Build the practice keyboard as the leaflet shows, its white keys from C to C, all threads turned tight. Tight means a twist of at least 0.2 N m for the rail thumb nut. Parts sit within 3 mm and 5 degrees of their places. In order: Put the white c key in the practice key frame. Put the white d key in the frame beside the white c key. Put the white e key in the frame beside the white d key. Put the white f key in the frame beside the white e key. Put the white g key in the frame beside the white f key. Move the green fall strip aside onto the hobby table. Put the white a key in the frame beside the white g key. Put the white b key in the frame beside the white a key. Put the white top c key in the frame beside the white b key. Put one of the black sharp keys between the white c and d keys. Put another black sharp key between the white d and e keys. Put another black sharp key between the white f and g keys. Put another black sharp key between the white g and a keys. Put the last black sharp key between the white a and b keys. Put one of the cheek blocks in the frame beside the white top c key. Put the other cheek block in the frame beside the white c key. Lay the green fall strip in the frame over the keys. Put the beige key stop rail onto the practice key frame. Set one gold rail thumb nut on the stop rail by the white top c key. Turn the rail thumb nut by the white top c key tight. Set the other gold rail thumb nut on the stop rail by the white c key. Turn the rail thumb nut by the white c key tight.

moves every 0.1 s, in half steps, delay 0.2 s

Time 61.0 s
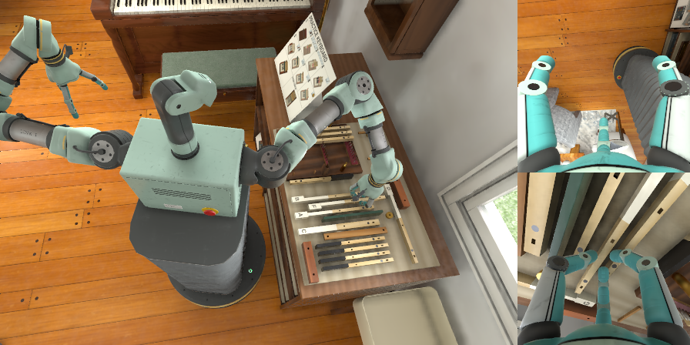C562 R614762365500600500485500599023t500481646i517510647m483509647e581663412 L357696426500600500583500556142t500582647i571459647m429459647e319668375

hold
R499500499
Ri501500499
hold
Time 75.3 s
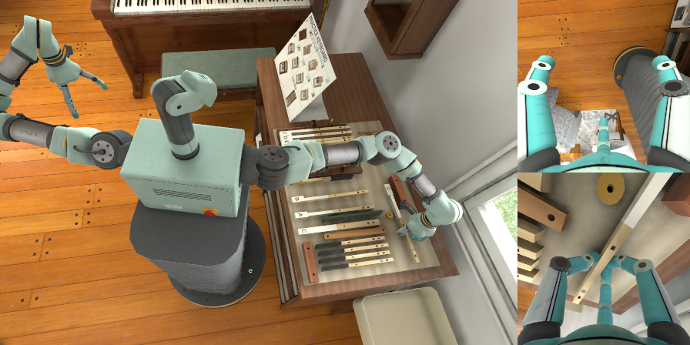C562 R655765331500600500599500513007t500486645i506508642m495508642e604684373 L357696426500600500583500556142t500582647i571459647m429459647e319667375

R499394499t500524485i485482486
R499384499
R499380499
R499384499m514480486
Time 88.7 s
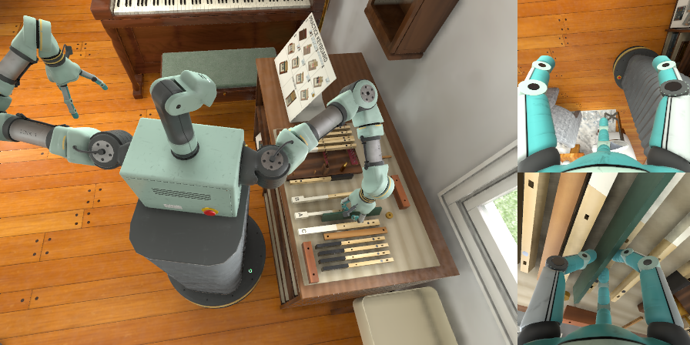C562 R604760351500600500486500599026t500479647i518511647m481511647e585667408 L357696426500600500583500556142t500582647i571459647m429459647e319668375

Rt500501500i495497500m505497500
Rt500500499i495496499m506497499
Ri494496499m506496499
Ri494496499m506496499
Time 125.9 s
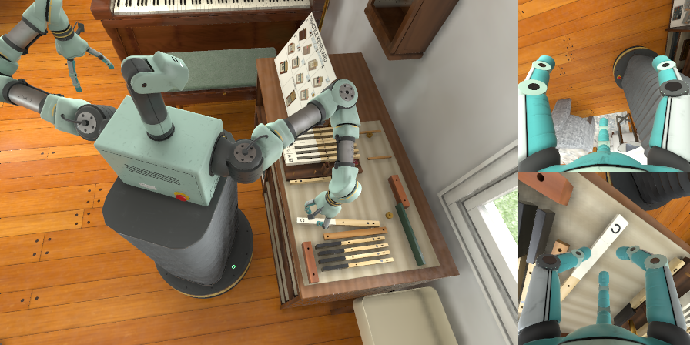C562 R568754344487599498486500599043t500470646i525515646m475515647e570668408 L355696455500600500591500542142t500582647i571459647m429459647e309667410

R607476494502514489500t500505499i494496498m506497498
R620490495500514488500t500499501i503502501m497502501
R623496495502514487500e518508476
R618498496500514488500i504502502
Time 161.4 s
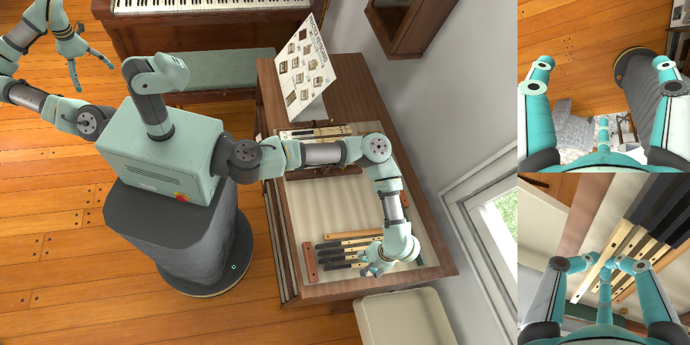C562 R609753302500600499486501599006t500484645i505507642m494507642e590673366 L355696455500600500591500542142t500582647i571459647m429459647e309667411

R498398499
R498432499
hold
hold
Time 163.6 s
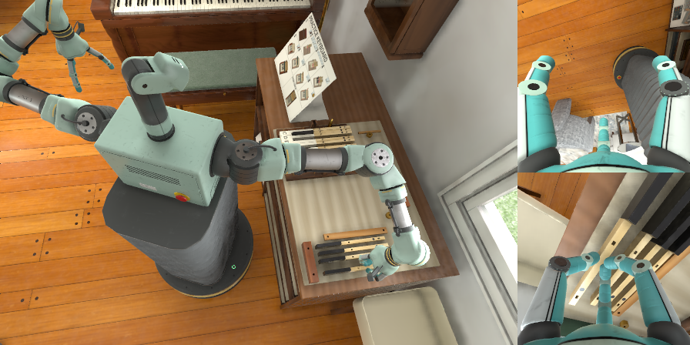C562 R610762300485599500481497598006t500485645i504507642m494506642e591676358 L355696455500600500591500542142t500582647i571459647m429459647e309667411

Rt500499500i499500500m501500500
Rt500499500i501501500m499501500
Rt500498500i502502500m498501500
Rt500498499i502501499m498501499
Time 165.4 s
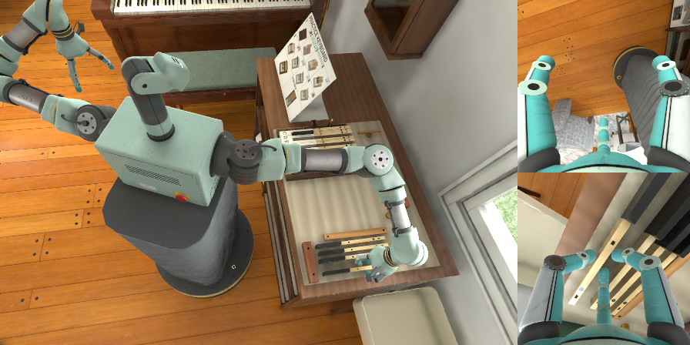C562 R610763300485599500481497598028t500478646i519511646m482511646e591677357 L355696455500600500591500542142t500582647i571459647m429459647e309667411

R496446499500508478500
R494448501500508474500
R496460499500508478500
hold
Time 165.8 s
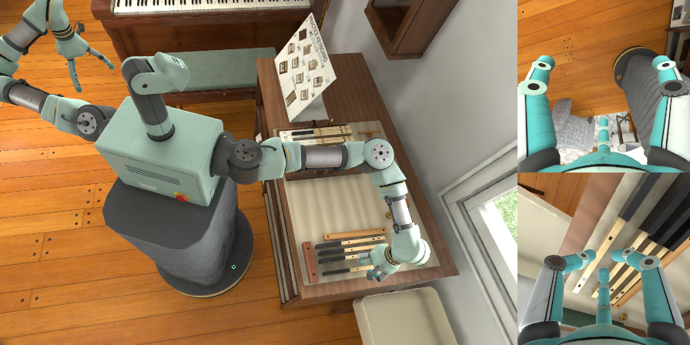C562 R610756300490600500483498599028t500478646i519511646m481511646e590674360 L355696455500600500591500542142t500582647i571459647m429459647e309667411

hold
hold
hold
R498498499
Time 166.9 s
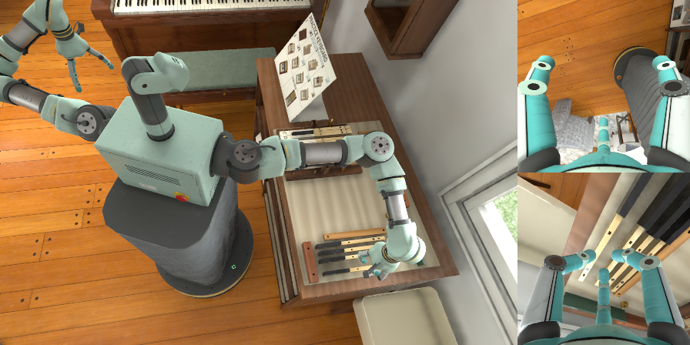C562 R610752300500600500486500599028t500478646i519511646m481511646e590671363 L355696455500600500591500542142t500582647i571459647m429459647e309667411

R499548497
R498534499
R498520499
hold
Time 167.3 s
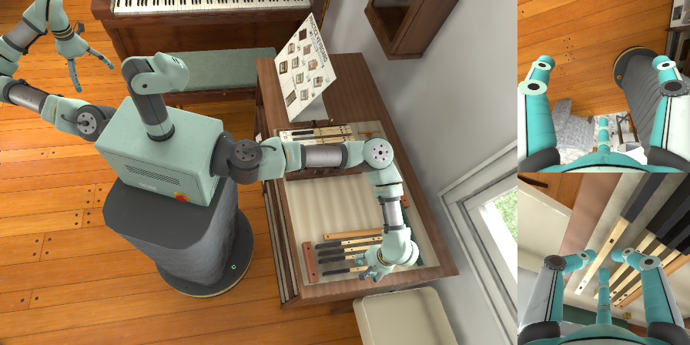C562 R610762300500600500486500599028t500478646i519511646m481511646e590675361 L355696455500600500591500542142t500582647i571459647m429459647e309667411

hold
hold
R498498499500498500500
Rt500507500i493496500m507496500
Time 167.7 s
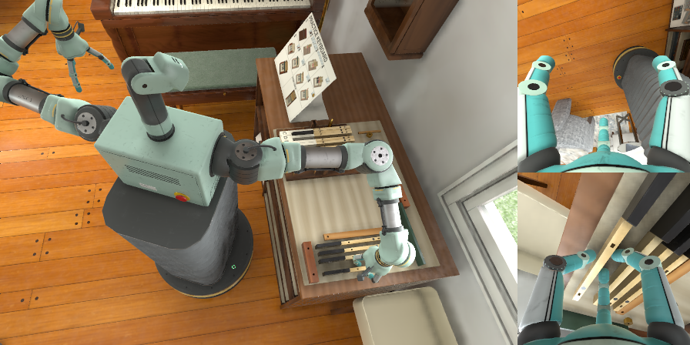C562 R610765300500600500486500599028t500478646i519511646m481511646e590676360 L355696455500600500591500542142t500582647i571459647m429459647e309667411

Rt500511500i490494500m510494500
Rt500506500i495497500m505497500
Rt500505497i492495495m508495495
Rt500515490i482488485m518488485
Rt500524484i473482477m527483477
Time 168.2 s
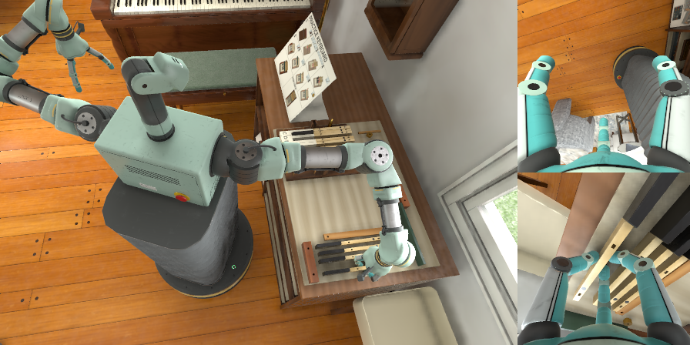C562 R610765300500600500485500599016t500484647i513509647m487509647e590676360 L355696455500600500591500542142t500582647i571459647m429459647e309667411

R499494497i479484481m521484481
R499486497t500525485i478484482m521484482
R498464499
R498434499
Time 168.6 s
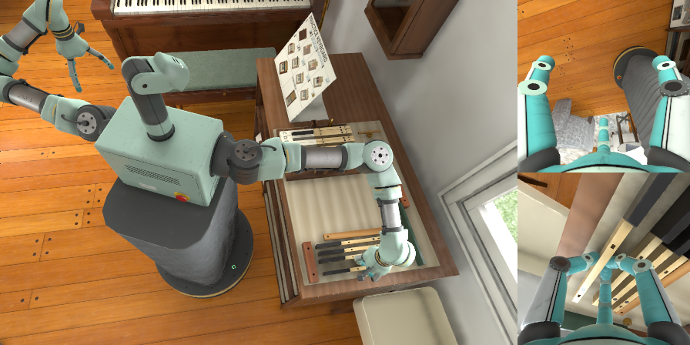C562 R610765300500600500485500599006t500485645i505507642m495507642e590676360 L355696455500600500591500542142t500582647i571459647m429459647e309667411

R498406499
R497388498i479483481
R498380499
R497378498
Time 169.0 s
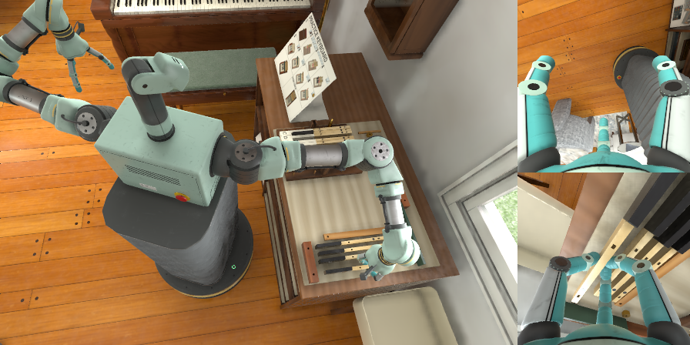C562 R610757300500600500485500599006t500485645i505507642m494507642e590673362 L355696455500600500591500542142t500582647i571459647m429459647e309667411

R498398499
R498432499
hold
hold
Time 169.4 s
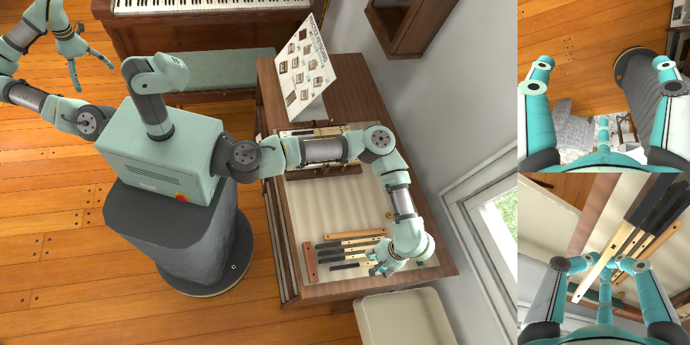C562 R609738300500600500485500599006t500485645i505507642m494507642e590666366 L355696455500600500591500542142t500582647i571459647m429459647e309667411

hold
hold
hold
R491498542
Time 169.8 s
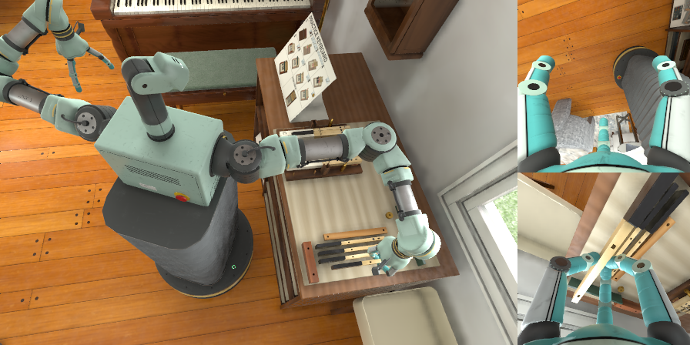C562 R610735300500600500485500599006t500485645i505507642m495507642e589665366 L355696455500600500591500542142t500582647i571459647m429459647e309667411

R484498590
R478498632498500499500
R475496648
R474496650497500501500
R472496649
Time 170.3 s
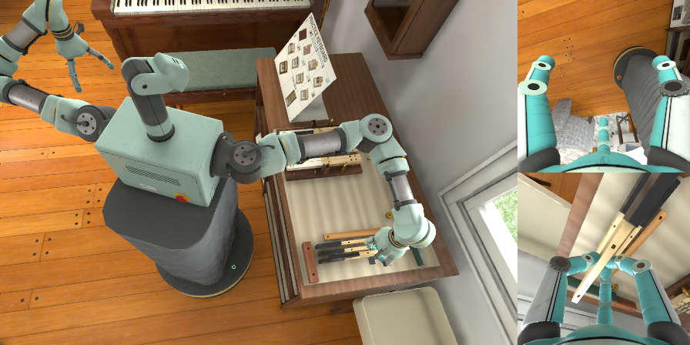C562 R608735313500600500485500599006t500485645i505507642m495507642e585664382 L355696455500600500591500542142t500582647i571459647m429459647e309667411

R473498647499500502500
R474498650499500502500
R475498651
R475498651
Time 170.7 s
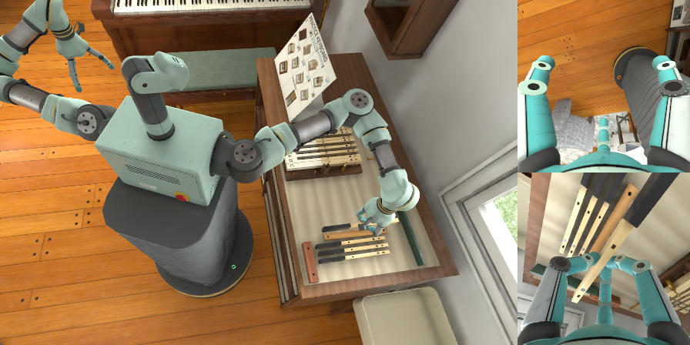C562 R605735334500600498485502599006t500485645i505507642m494507642e578665398 L355696455500600500591500542142t500582647i571459647m429459647e309667411

R475498651499500502500
R474498650
R475498648497500501500
R474498650
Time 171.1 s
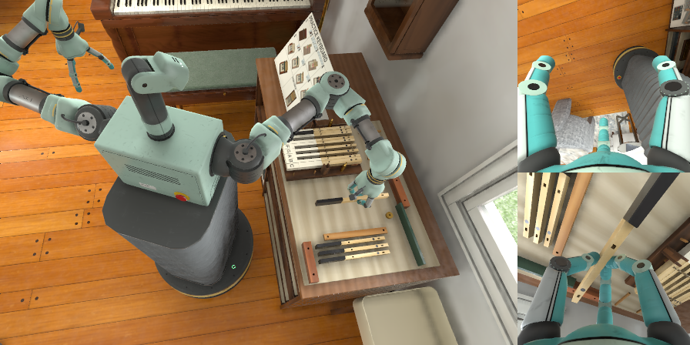C562 R601735358500600497485503599006t500485645i505507642m494507642e563667416 L355696455500600500591500542142t500582647i571459647m429459647e309667410

R475500648
R475500651
R475500651500500500500
R475500651499500502500
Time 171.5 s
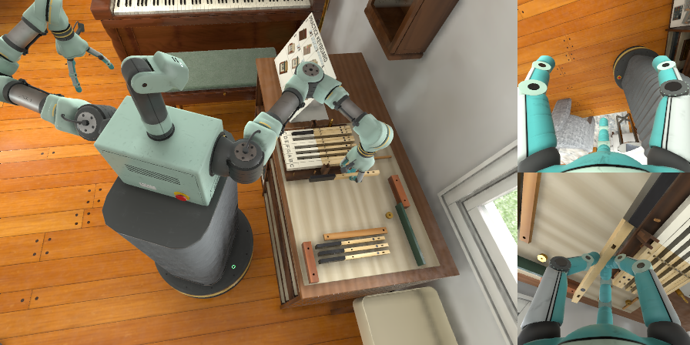C562 R597735381500600496486504599006t500485645i505507642m494507642e546671429 L354696455500600500591500542142t500582647i571459647m429459647e309667410

R475500651
R476500649
R476500649500500500500e435516519
R476502647498498499500e442516515
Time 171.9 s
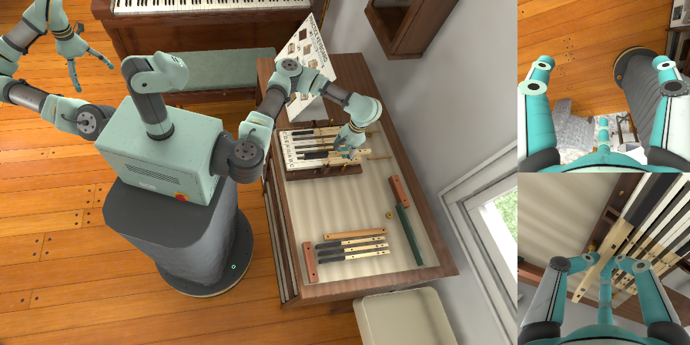C562 R594736405499600495485505599006t500485645i505507642m494507642e531674436 L354696455500600500591500542142t500582647i571459647m429459647e309667410

R479518627
R483538603
R491564566
R495576533502500501500
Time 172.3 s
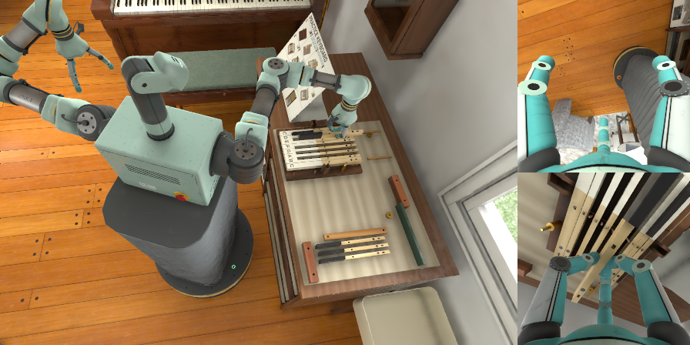C562 R590737430500600493485507599006t500485645i505507642m494507642e520679439 L354696455500600500591500542142t500582647i571459647m429459647e309667410

R500560512
R500534500
R501512498
hold
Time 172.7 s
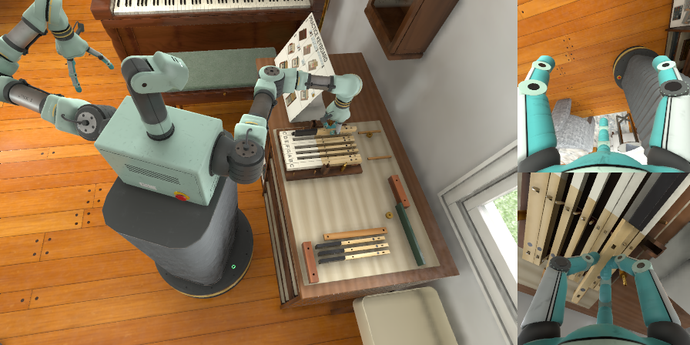C562 R589747436499600493485507599006t500485645i505507642m494507642e520686438 L354696455500600500591500542142t500582647i571459647m429459647e309667410

hold
hold
hold
hold
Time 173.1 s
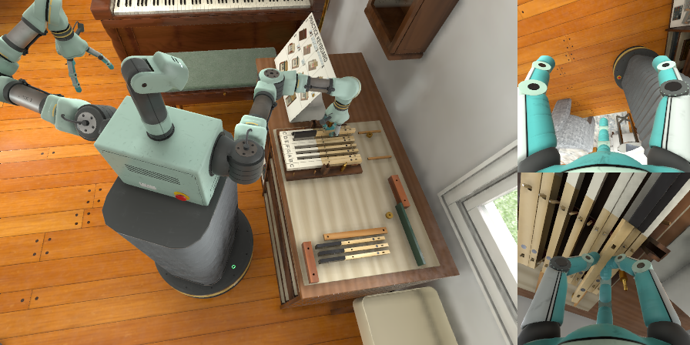C562 R589748437499600494485506599006t500485645i505507642m494507642e520687438 L354696455500600500591500542142t500582647i571459647m429459647e309667410

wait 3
R502500497
R502502497503500499500
R502506497
R502506497
R501510498503500499500
R501514498
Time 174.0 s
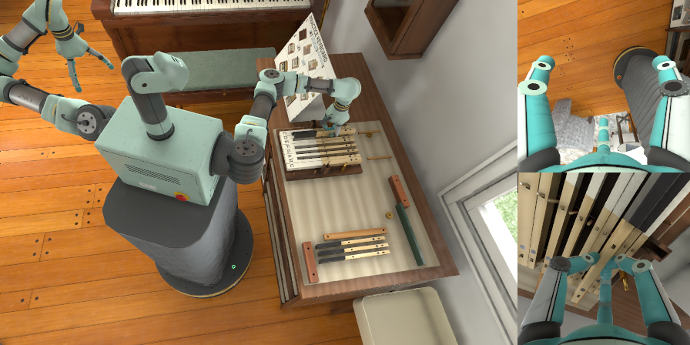C562 R589749436499600495485505599006t500485645i505507642m494507642e520688438 L354696455500600500591500542142t500582647i571459647m429459647e309667410

R501518498
R501520498
R501516498
hold
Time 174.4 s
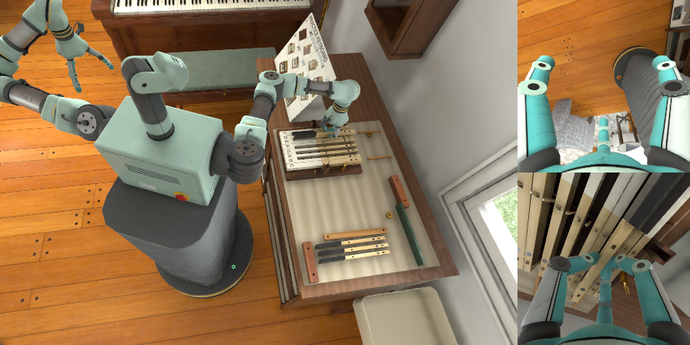C562 R589752437500600496485504599006t500485645i505507642m495507642e520689438 L354696455500600500591500542142t500582647i571459647m429459647e309667410

hold
hold
hold
Rt500513494i489491492m512491492
Rt500501500i499500500m501500500
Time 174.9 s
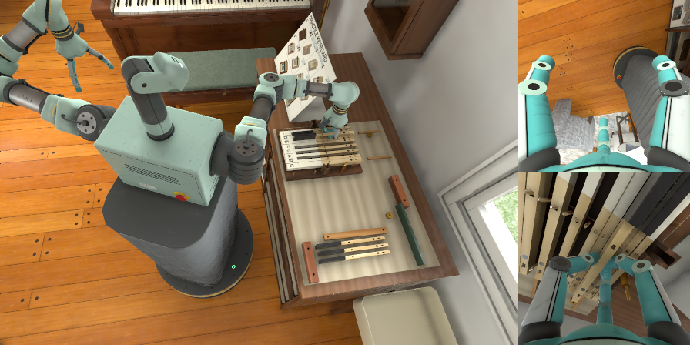C562 R589753437500600496485504599006t500485645i505507642m495507642e520691437 L354696455500600500591500542142t500582647i571459647m429459647e309667410

Rt500499500i501501500m499501500
Rt500498500i502501500m498501500
Rt500498499
hold
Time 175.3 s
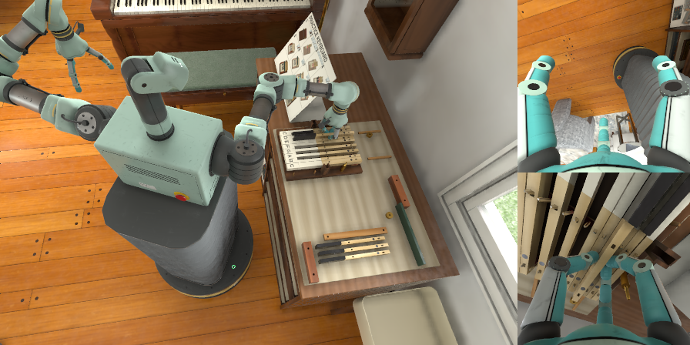C562 R589753437500600496485504599011t500483646i507509643m493509643e520691437 L354696455500600500591500542142t500582647i571459647m429459647e309667410

hold
Ri504501501m496501501
Rt500499501i507502502m493501502
Ri508502503m492502503
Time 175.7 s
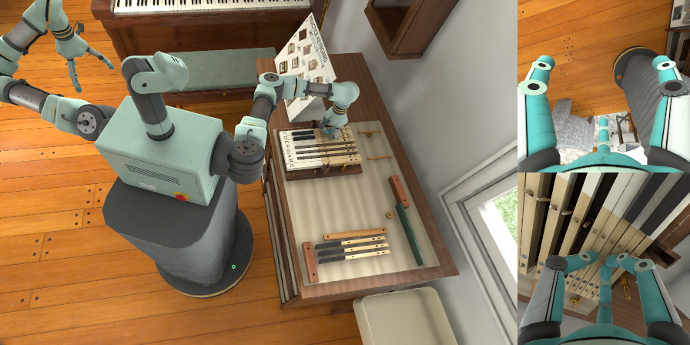C562 R589753437500600496485504599012t500481645i508509643m492509643e520691437 L354696455500600500591500542142t500582647i571459647m429459647e309667410

Rt500498501i506501502
Ri504501502m496501502
Ri504501502m496501502
hold
Ri504501501
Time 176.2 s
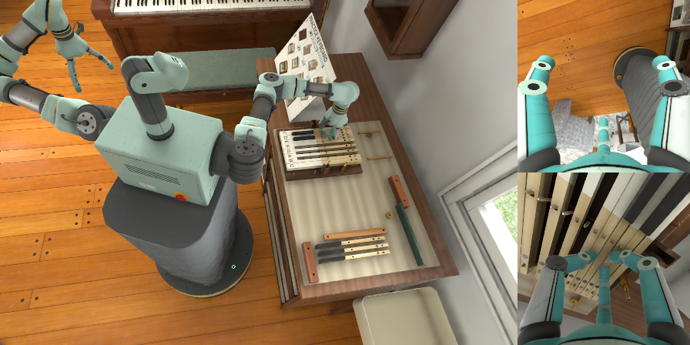C562 R589753437500600496485504599023t500479646i516510646m485510646e520691437 L354696455500600500591500542142t500582647i571459647m429459647e309667410

R502478494m496501501
R502436489i504501501
R505410467t500499500m496502501
R512412431i501500500m499501500
R516440391
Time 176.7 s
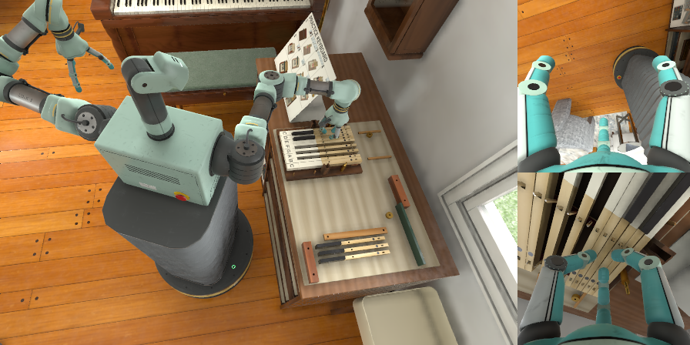C562 R589749436500600496485504599027t500479646i519511647m481511647e520689438 L354696455500600500591500542142t500582647i571459647m429459647e309667410

R521470366e543464492
R521488354502502501500e554474487
R524496351e564478482
R522498349e569482478
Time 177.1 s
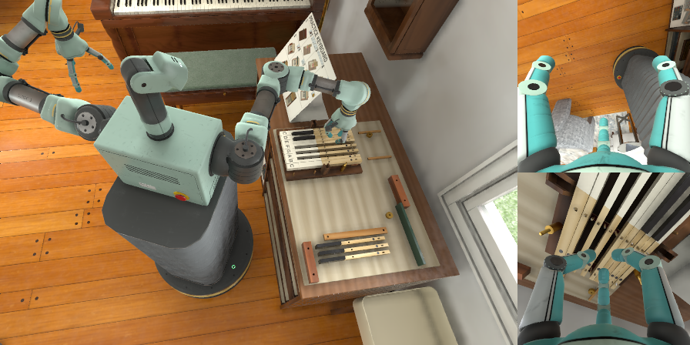C562 R592739418500600496485504599029t500478646i519511646m481511646e525679438 L354696455500600500591500542142t500582647i571459647m429459647e309667410

R522498349e578482472
R520498348500500500500
R522500349
R522504349502500501500
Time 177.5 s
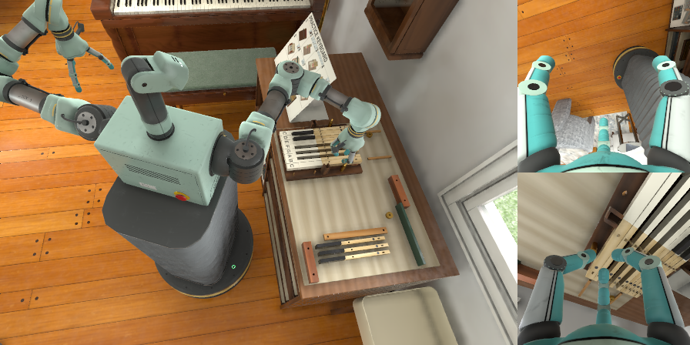C562 R595739398500600497486503599029t500478646i519511646m481511646e533676435 L354696455500600500591500542142t500582647i571459647m429459647e309667410

R522506349
R522510349
R521514351
R521518351501502498500
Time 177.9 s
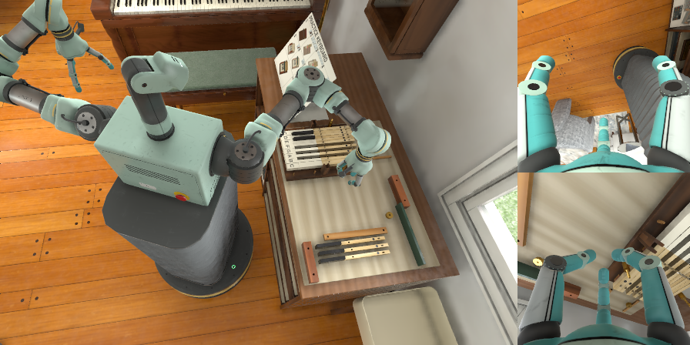C562 R598740375500600498485502599029t500478646i519511646m481511646e549674427 L354696455500600500591500542142t500582647i571459647m429459647e309667410

R521520351
R521522351
R521522351501500498500
R521522351
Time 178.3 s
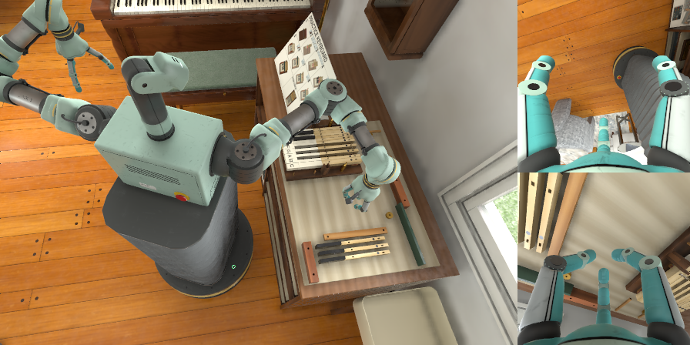C562 R602743349500600499486501599029t500478646i519511646m481511646e569675410 L355696455500600500591500542142t500582647i571459647m429459647e309667410

R521522351
R519522357
R517520368502500501500
R515516390
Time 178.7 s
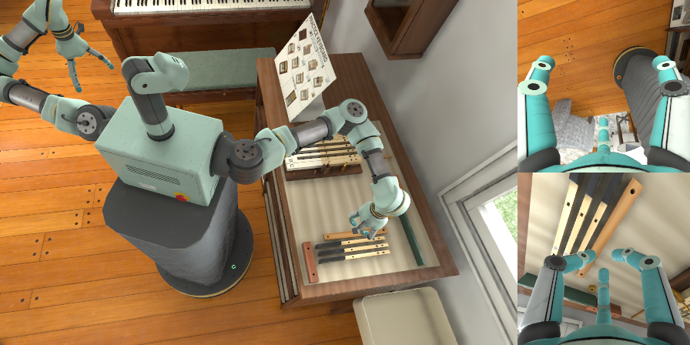C562 R605747326500600499486501599029t500478646i519511646m481511646e581676391 L355696455500600500591500542142t500582647i571459647m429459647e309667410

R510510418
R507506449
R503500473
R500498488
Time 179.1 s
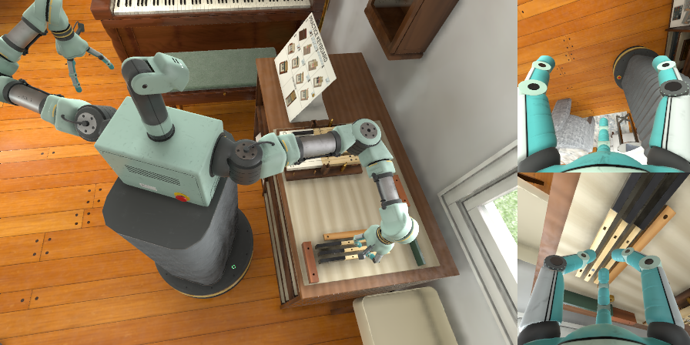C562 R607749312499600500486500599029t500478646i519511646m481511646e586677378 L355696455500600500591500542142t500582647i571459647m429459647e309667411

R499498494
hold
hold
hold
hold
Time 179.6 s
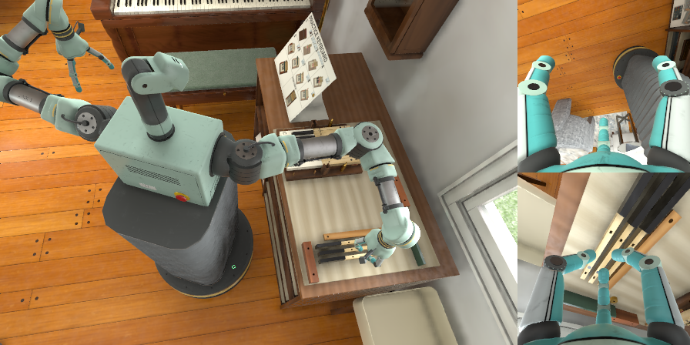C562 R607750310500600500486500599029t500478646i519511646m481511646e587678375 L355696455500600500591500542142t500582647i571459647m429459647e309667411

hold
hold
R497498501
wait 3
R531498504491500511500
R566498509481500521500
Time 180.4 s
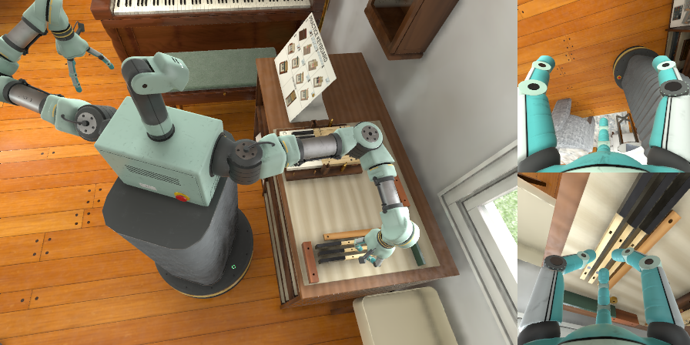C562 R607750310500600500486500599029t500478646i519511646m481511646e587678376 L355696455500600500591500542142t500582647i571459647m429459647e309667411

R596498515475500531500
R604498516471500536500
R601498514473500535500
R591498511473500530500
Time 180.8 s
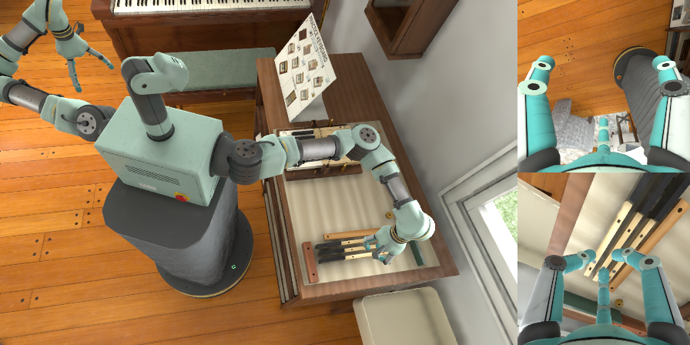C562 R616750312488599491485507599029t500478646i519511646m481511646e587681376 L355696455500600500591500542142t500582647i571459647m429459647e309667411

R568498509479500522500
R548498507485498516500
R526498505
hold
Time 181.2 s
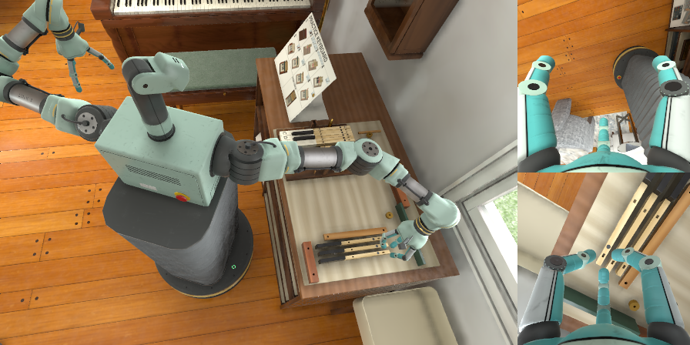C562 R629750313472593478484518597029t500478646i519511646m481511646e588686366 L355696455500600500591500542142t500582647i571459647m429459647e309667411

hold
hold
hold
hold
hold
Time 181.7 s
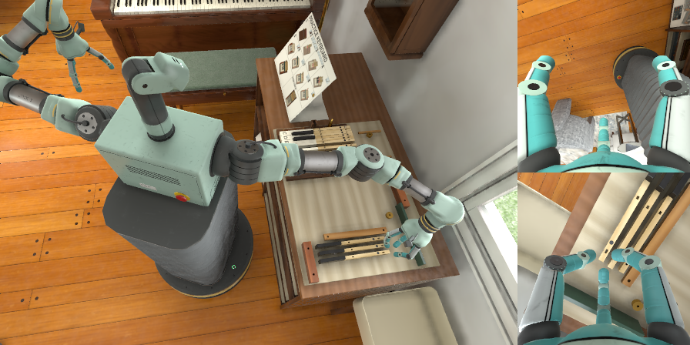C562 R632750313470592476482519597029t500478646i519511646m481511646e589687361 L355696455500600500591500542142t500582647i571459647m429459647e309667411

R500520500
R500542500
R500556500
R500554500
R500544500
